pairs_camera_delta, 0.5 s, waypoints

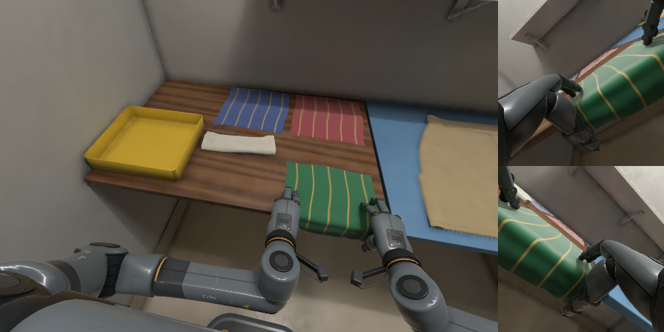R 313 157 594, 11 16 98, 16 -98 14, 96, tips 16 -13 122, 28 97 126, 6 107 125, -13 40 66. L 109 133 620, 12 17 98, -15 98 -15, 96, tips 17 13 122, 29 -106 124, 6 -105 125, -13 -41 66. Base. Head 11 50. Camera 547, 0 -64 -77

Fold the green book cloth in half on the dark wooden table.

R: position x=+4 y=-13 z=+15 rotation rx=-0.7 ry=+0.0 rz=+0.0 thumb thumb_x=+0 thumb_y=+0 thumb_z=+0 index index_x=+0 index_y=-2 index_z=+0 middle middle_x=+0 middle_y=+0 middle_z=+0 ring ring_x=+0 ring_y=+1 ring_z=+0 | L: position x=+3 y=-9 z=+14 rotation rx=-1.0 ry=-0.1 rz=+0.1 grip=-1 thumb thumb_x=+0 thumb_y=+0 thumb_z=+0 index index_x=+1 index_y=-1 index_z=+0 middle middle_x=+0 middle_y=+1 middle_z=+1 ring ring_x=+0 ring_y=+0 ring_z=+0 | base forward=+0 left=+0 turn_left=+0.0
